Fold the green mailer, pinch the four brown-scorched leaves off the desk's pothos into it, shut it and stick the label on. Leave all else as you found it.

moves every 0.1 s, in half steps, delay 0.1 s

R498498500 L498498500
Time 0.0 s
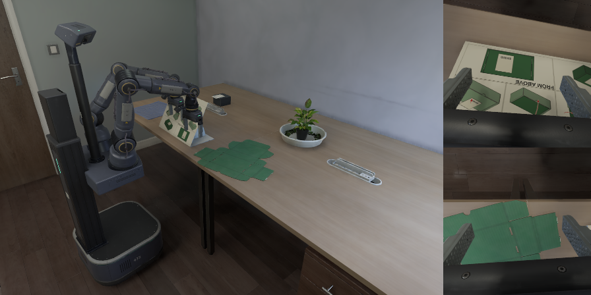C527 R463660599500600500431500572110e397581562 L430667677500600500431500572110e353593674

R498494500 L498494500
R496480500e500482500 L496482500e500484500
R496464500e500464500 L496464500e500466500
R498452500e500456500 L496452500e500456500
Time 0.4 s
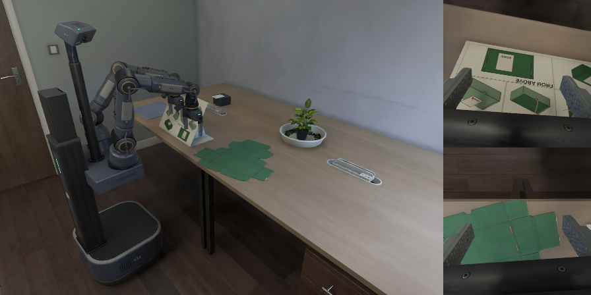C527 R463657599500600500431500572110e397580562 L430664677500600500431500572110e353592674

R498446500e500458500 L498446500e500458500
R498452500e500460500 L498452500e500460500
R496458502e502460500 L498460500e502460500
R496458500e502458500 L498460500e502460500
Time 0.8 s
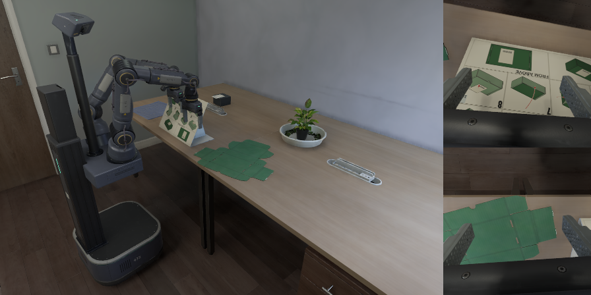C527 R463646599500600500431500572110e396571562 L430654677500600500431500572110e353583674

R498458500e502458502 L498458500e502458500
R498468500e504460502 L496468500e502462502
Re504472502 L496484500e502474502
R498496500
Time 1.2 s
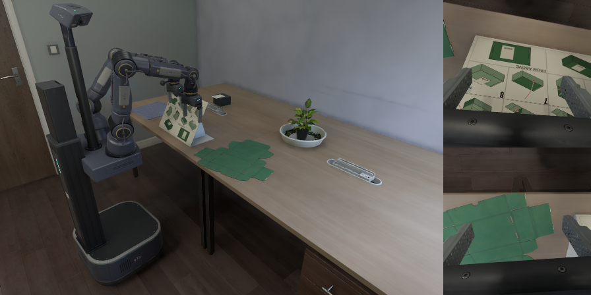C527 R463639599500600500431500572110e397561562 L430647677500600500431500572110e353574674

L498498502
R496496500
hold
hold
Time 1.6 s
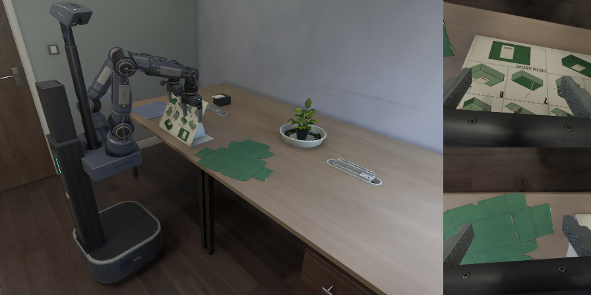C527 R463639599500600500431500572110e397560562 L430647677500600500431500572110e353573675

B500497500
B499492501
B499485503
B499479504
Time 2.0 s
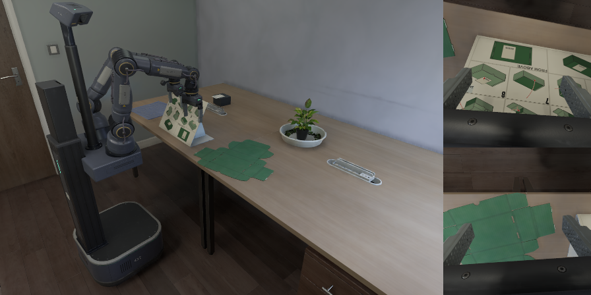C527 R464639598500600500431500572110e398560561 L431646676500600500431500572110e354573673

B498473504
B497466505
B497460506
B497455507
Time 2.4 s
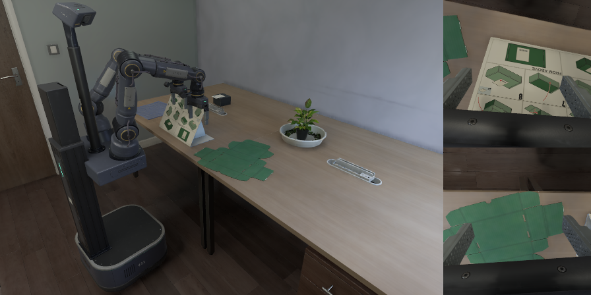C527 R471639591500600500430500571110e406560553 L438646669500600500430500571110e361572665

B497449508
B496444509
B496441509
B496437510
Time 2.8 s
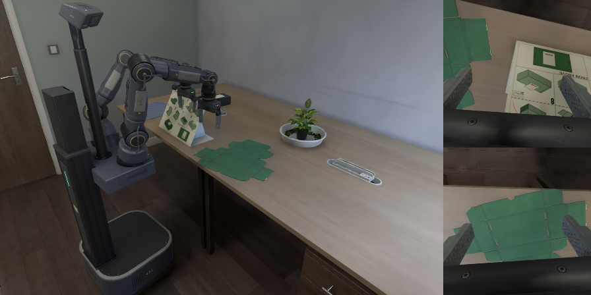C527 R488639576500600500428500569110e421560538 L452646652500600500428500569110e373573649

B496435510
B495432511
B495430511
B496429511
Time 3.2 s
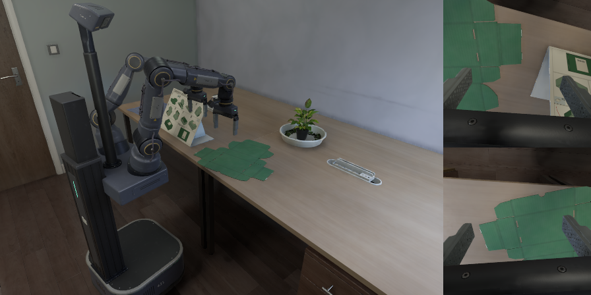C527 R505639561500600500426500567110e442560519 L467646636500600500426500567110e391573628

B496427512
B495429511
B495429511
B495428511
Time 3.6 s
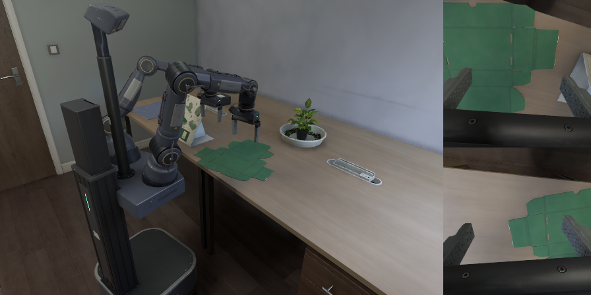C527 R530639541500600500424500565110e465560499 L489647615500600500424500565110e410573607

B495432511
B496433511
B496437510
B496440509
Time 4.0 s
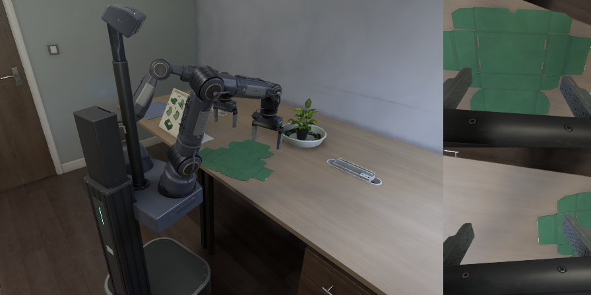C527 R551639524500600500421500562110e488560481 L508646597500600500421500562110e430572586

B496445509
B497449508
B497455507
B497459506
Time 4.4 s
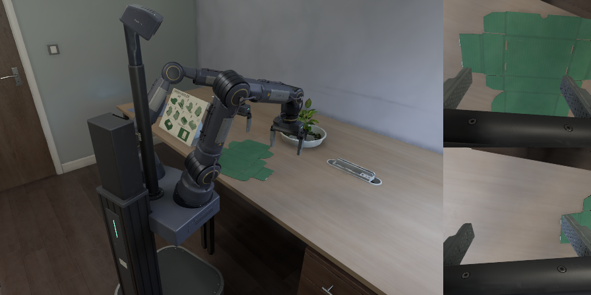C527 R569639512500600500420500560110e508560466 L524646584500600500420500560110e446572570

B498466505
B498472505
B498479504
B499485502
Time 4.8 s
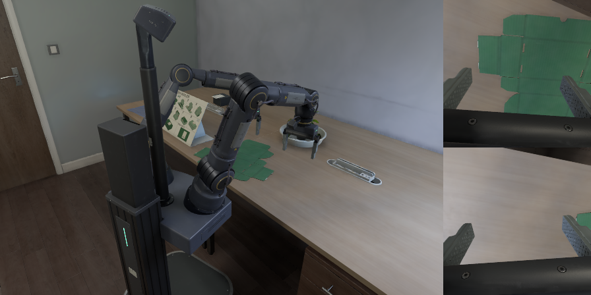C527 R580639505500600500419500559110e520560457 L533646576500600500419500559110e457572560

B500491501
hold
hold
hold
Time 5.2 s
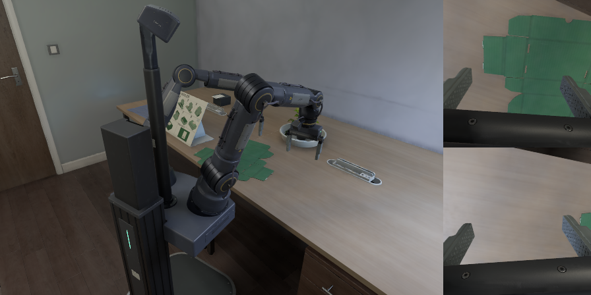C527 R582639503500600500419500558110e524560455 L535646574500600500419500558110e460572557

hold
hold
R473516534502500504460 L480510510500500500460
R451532569506500506460 L464520519500500500460
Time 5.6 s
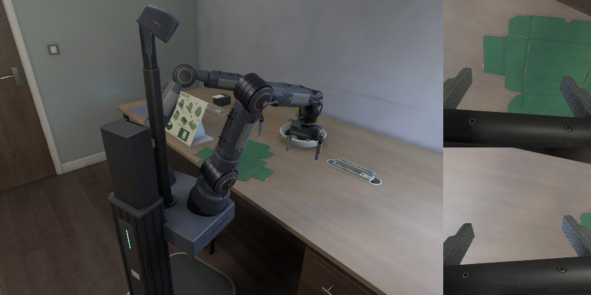C527 R582639504499600500419499559110e524560455 L535647574500600500419500558110e460572557

R442538583506500508460 L458524525500500500460
R440538583506500508500 L458524523500500500460
R440538583508500508500 L458526523500500500460
R442538583508500508460 L458524523500500498460
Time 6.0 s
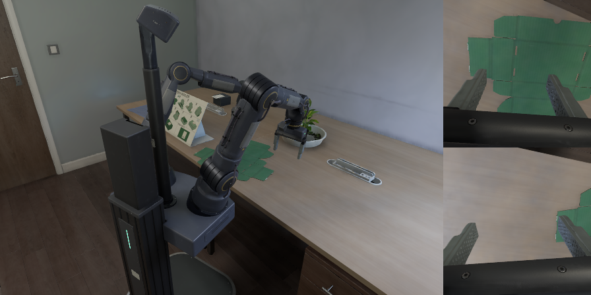C527 R569648522493600504419492558093e529561460 L526652579500600500419500558067e455570560

R442538583508500508460 L458524523500500500460
R442536581508500508460 L460524523500500500460
R442538581508500510460 L458526523500500500469
R442538581508500508460 L458524523
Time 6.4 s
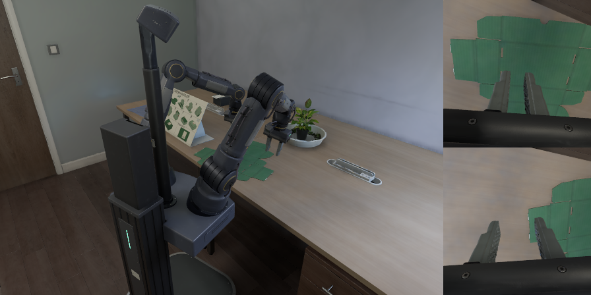C527 R559656538488599508420485558042e535563469 L519657584500600500419500558016e449569562

R442538581508500508472 L458524523
R445536579506500508500 L460524521
R442536581506500508500 L460524521
R444536581508500508500 L460524523
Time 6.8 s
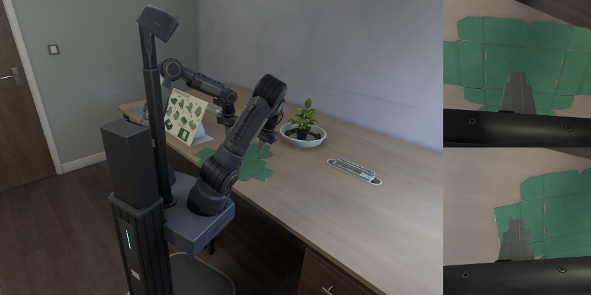C527 R545666558480597513421476557000e541567483 L509664590500600500419500558000e445568565

R444538581508500508500 L458524523
R445538579508500508500 L460524521
R442538581508500508500 L458526521
R445536579508500508500 L460524521
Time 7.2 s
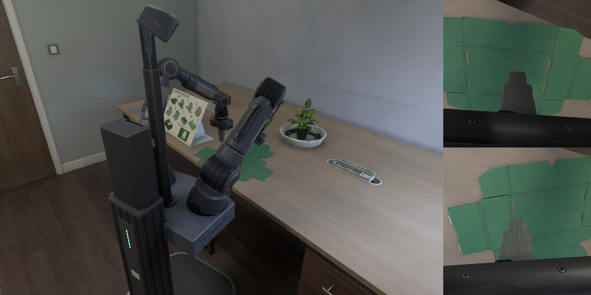C527 R533674576474595518423468555000e544574498 L500670595500600500419500558000e441568567

R444536581508500508500 L460524523
R445536579508500508500 L462524523
R444538581508500508500 L460526521
R447538579508502508500 L460524521
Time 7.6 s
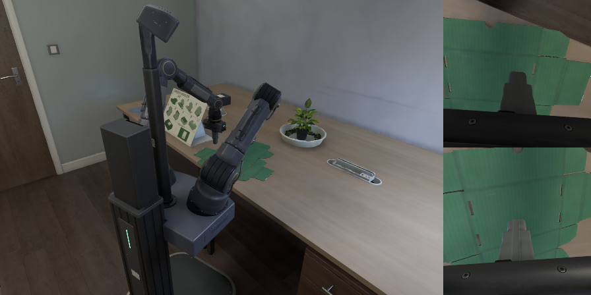C527 R521683594468592523425461554000e544583514 L492675600500600500419500558000e438568570

R447542575506500508500 L460524521
R453552569506500508500 L460524523
R467570547506500506500 L460524523
R484584524 L460524521
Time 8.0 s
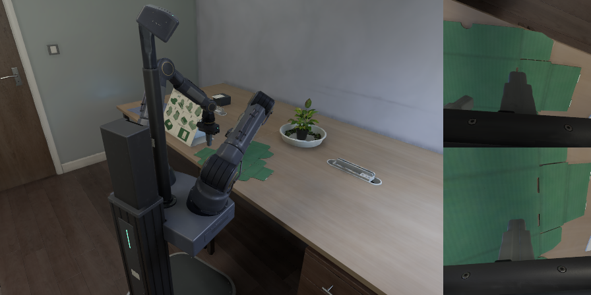C527 R510694610463589526428454552000e541595529 L483681605500600500419500558000e435569573

R496568508 L462524521
R500546500 L462524521
R500528498 L460524521
R500520496 L460524521
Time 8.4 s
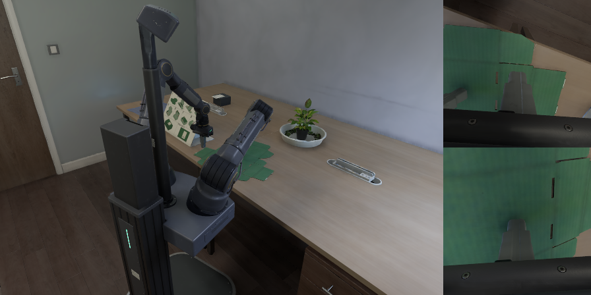C527 R508707612462588527428453552000e541606535 L474687610500600500419500558000e432571576

R498520496 L460526521
R498528494 L464524521
R498528494 L478514514
hold
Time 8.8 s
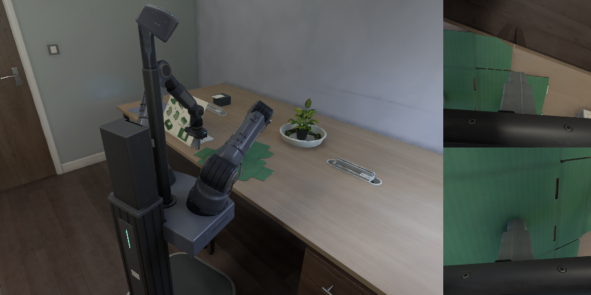C527 R508709612462588528428453551000e542608536 L466692615500600500419500558000e430573580

hold
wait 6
R498520494
R500514490 L502498496
R514512478 L520496478
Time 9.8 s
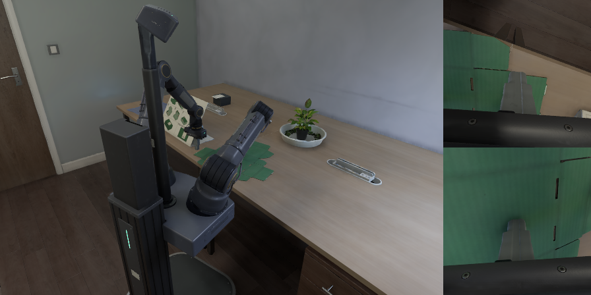C527 R508709612462588528428452551000e542608536 L466692615500600500419500558000e429574581

R529514463 L539496457
R541514451 L549498447
R541514451 L545498451
R535514457 L529500469
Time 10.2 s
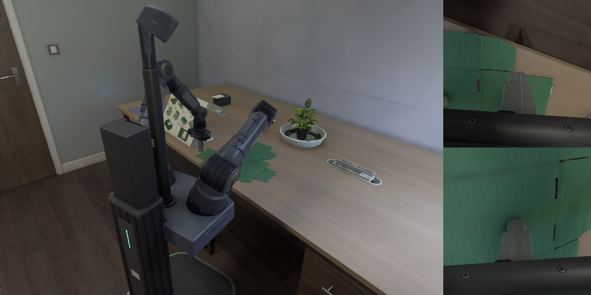C527 R513708607462588528428452551000e546606532 L473692608500600500419500558000e434573578

R527514464e524504480
R518514476
hold
hold
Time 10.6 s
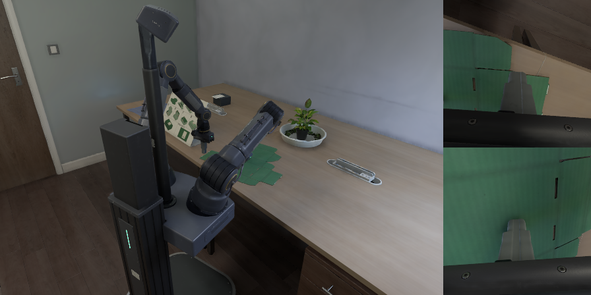C527 R518708602461588529428452551000e551605527 L477692604500600500419500558000e436572577

hold
R502520492 L494536500
R502526490 L488572502
R502526490 L490578502
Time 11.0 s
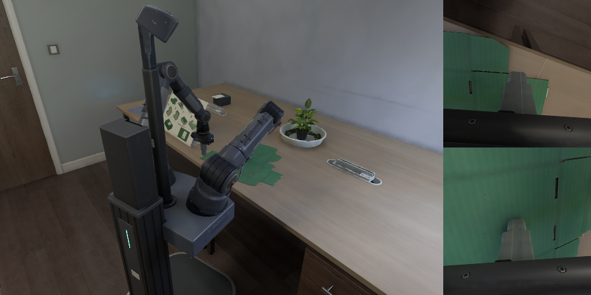C527 R519709602461588529428452551000e551605527 L476698605500600500419500558000e437574578

L496564500
L502544498
L506522496
L510508492
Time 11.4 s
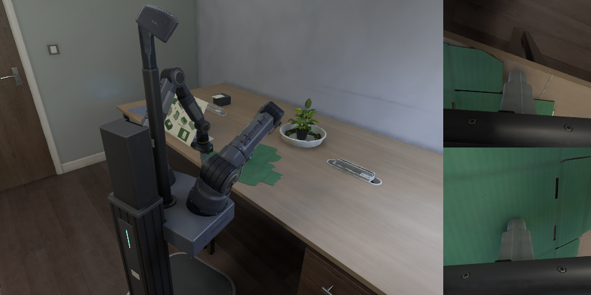C527 R519709602461588529429452551000e551605527 L475709605500600500419500558000e444582584

L514504488
L516500486
L512494488
L504486494
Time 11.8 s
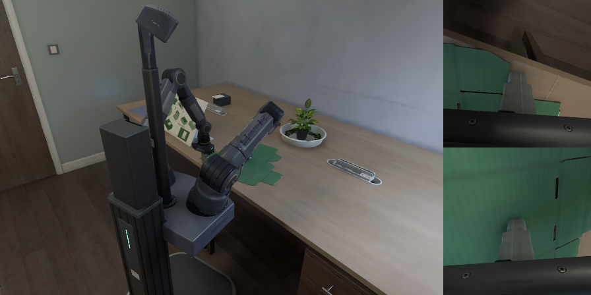C527 R519709602461588529429452551000e551606527 L477710603500600500419500558000e446582583

L504478496
L506472494
L510468490
L518462484
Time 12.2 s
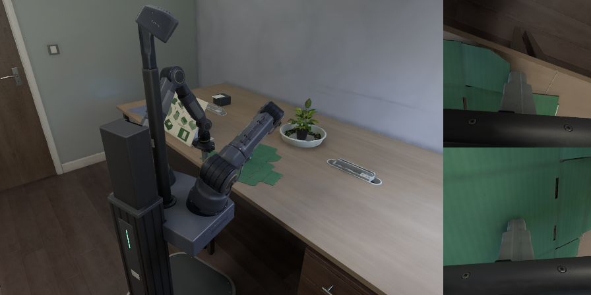C527 R519709602461588529429452551000e551606527 L478705603500600500419500558000e445580582

L526460478
L539462473500500498500
L549472465
R500526492 L557486459496500494500
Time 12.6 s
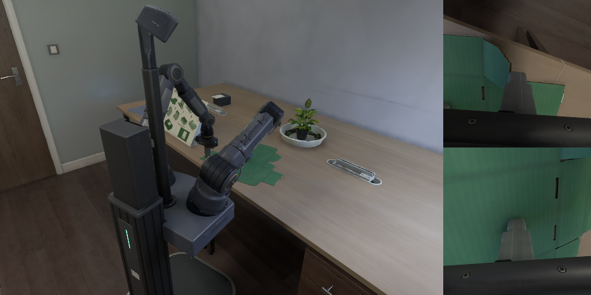C527 R519709601461588528428452550000e551606527 L482698600499600500419499558000e444575577

L557502459492500490500
L551514463490500488500
L543526467492500488500
L534534475492500488500
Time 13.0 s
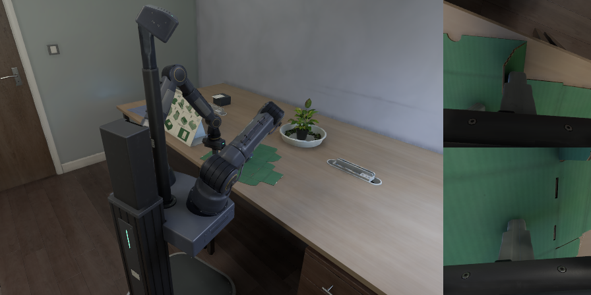C527 R519709601461588528428452551000e551606527 L495699591506600495419508558000e448576576

L526540480492500488500
L514536488494500492500
L508528492496500494500
L502516496
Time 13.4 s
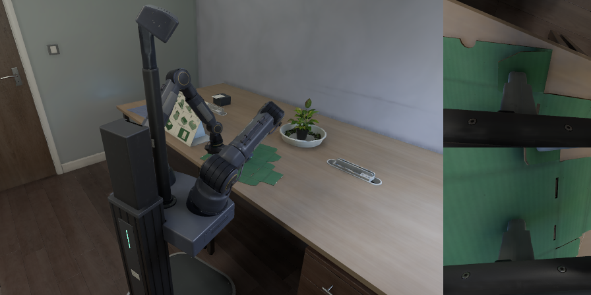C527 R519709601461588528428452551000e551606527 L500707587513599491420516557000e451582581

L502504498
L506474494498500496500
L514444496496500494500
L521444530498500498500
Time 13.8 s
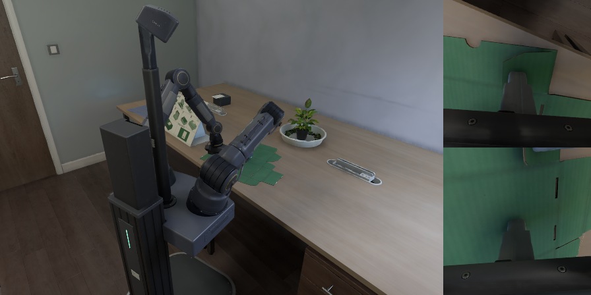C527 R519709601461588528428452551000e551606527 L501704587516598489420519557000e450583582

L529466569502500504500
L522486588504500506500
L510494596506500508500
L494502598506500508500
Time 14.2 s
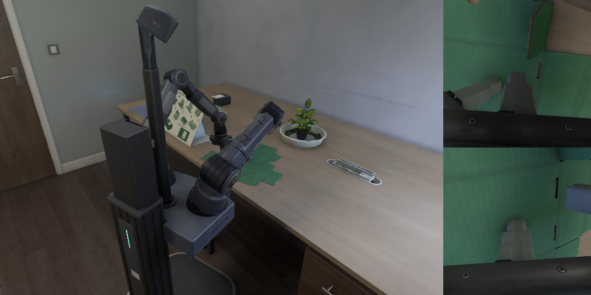C527 R519709601461588528428452551000e551606527 L506697602513599491420516557000e448583583

L484510594508500508500
L478514598508500510500
L480514594508500510500
L480518596508500510500
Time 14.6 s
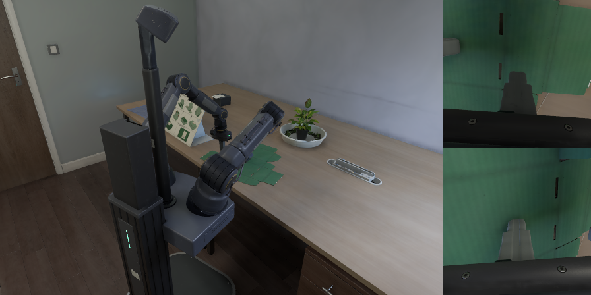C527 R519709601461588528428452551000e551606527 L502699623506600495419508558000e450590589

L484524592508500510500
L497536570506500506500
L509544544
L512536520
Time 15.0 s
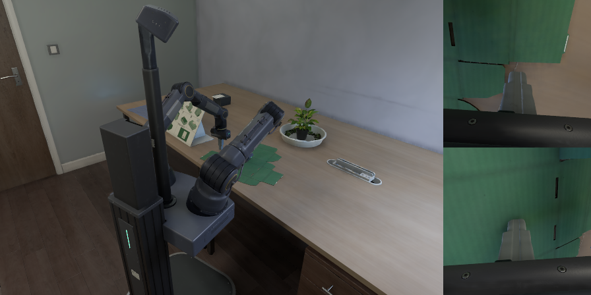C527 R519709601461588528428452551000e551605527 L500706640500600499419501558000e453602595

L510520502502500500500
L510508492
L514502488
L516498486
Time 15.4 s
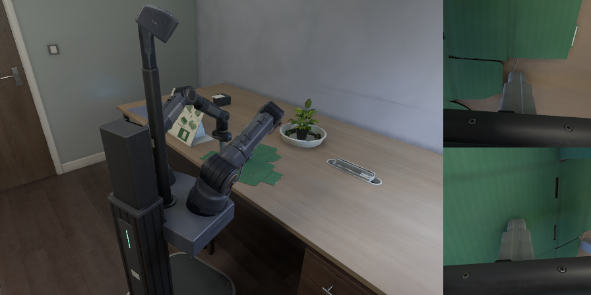C527 R519709601461588528428452551000e551605527 L502710641500600500419500558000e456607596

L510494490
L502486496
L502480496
L504472494
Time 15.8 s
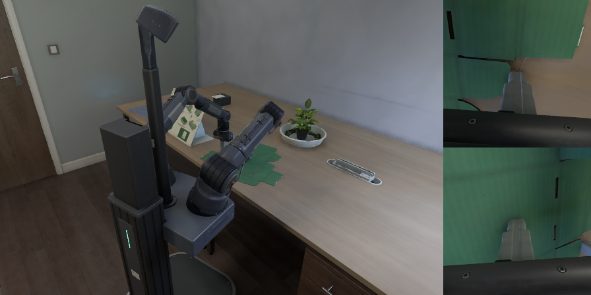C527 R519709601461588528428452551000e551605527 L504708640500600501418500558000e457606595

L510466492
L516464486
L526462480
L537466473
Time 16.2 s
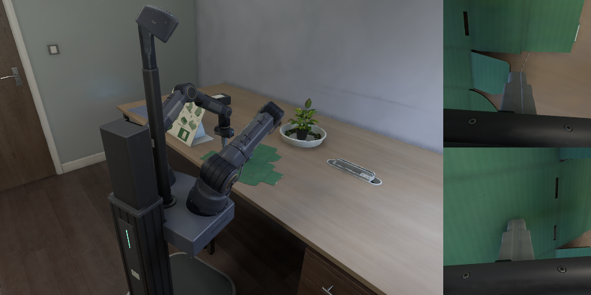C527 R519709601461588528428452551000e551605527 L506701639500600501419499558000e457602594

L547472465498500498500
L557486457494500494500
L555502459492500490500
L549516463492500488500
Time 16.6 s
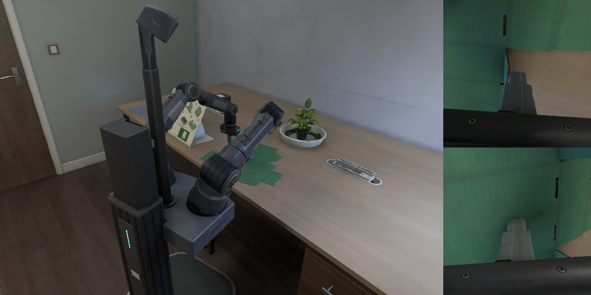C527 R519709601461588529429452551000e551605527 L514696633501600499418502558000e460600590

L545526467492500488500
L537534473492500488500
L526540480492500490500
L514536488494500492500
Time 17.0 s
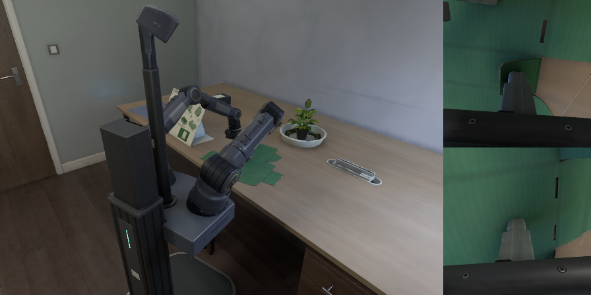C527 R519709601461588529429452551000e551605527 L525703625511599493419513557000e463604591

L506530494496500494500
L502518496
L502506498
L506472494498500496500
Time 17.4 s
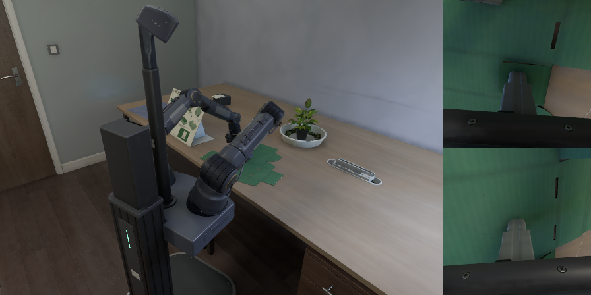C527 R519709601461588529429452551000e551605527 L526708624514598490420517557000e463608593

L512446490496500494500
L510454492
hold
L500498500
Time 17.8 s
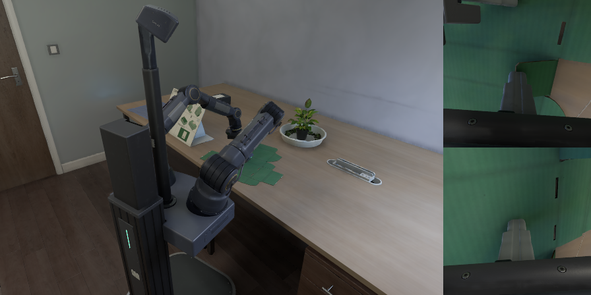C527 R519709601461588529429452551000e551605527 L528700623517598488420520557000e461605592

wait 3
L498500500
hold
hold
R498498496
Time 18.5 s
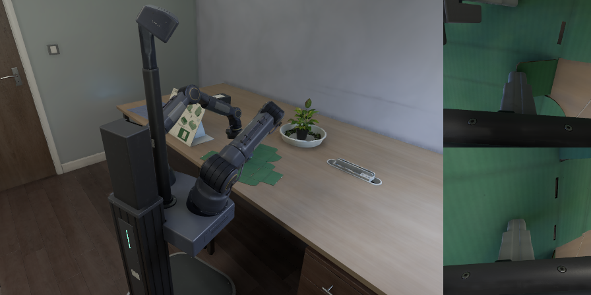C527 R519709601461588529429452551000e551605527 L528700623517598488420520557000e461604592

R502472498 L494500496
R526466486494498494500 L475496468498500496500
R553472469492498488500 L457490437496500492500e452448501
R565480461492500486500 L447488425494500492500
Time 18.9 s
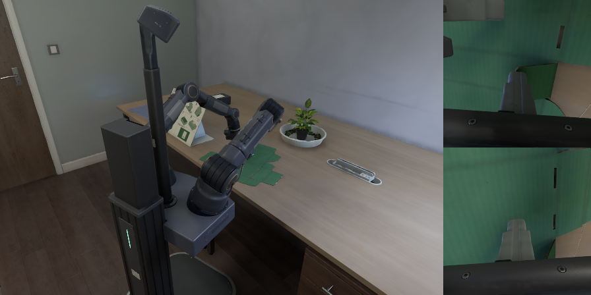C527 R523704600464590525427456552000e550602525 L525700619519597487421523556000e459601591

R567484461490500486500 L449490425494500494500
R571488463490500486500 L463494421492500492500
R573490467490500486500 L483500420490502488500
R575492469488500486500 L523510432488502486500
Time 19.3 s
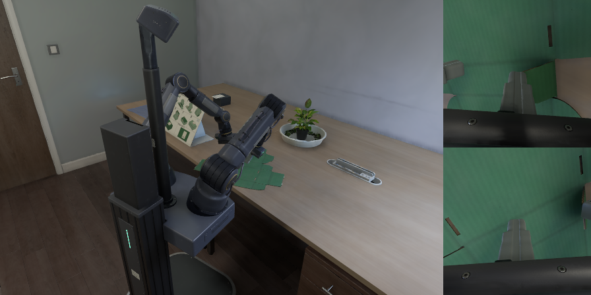C527 R538701592474595519423468555000e550596520 L516698602525595483422530555000e448590590

R575496473488500484500 L563518451486500484500
R578502481488500484500 L583524468488500484500
R578504485488500484500 L578524475490500486500
R578506487488500482500 L550528485492500490500
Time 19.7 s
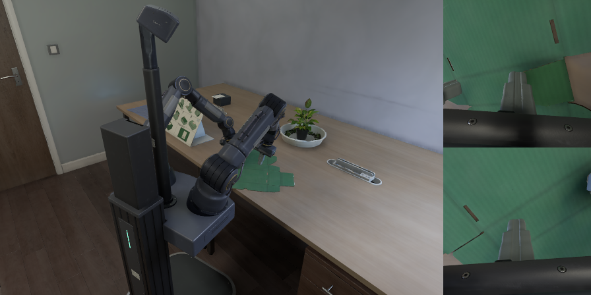C527 R553700587483598512420480557000e551595519 L527701593535591475426542553000e450595593

R576508489488500482500 L518532494
R574514495488500484500 L500528500
R568524501490500486500 L496522498
R548532509494500490500 L496530498
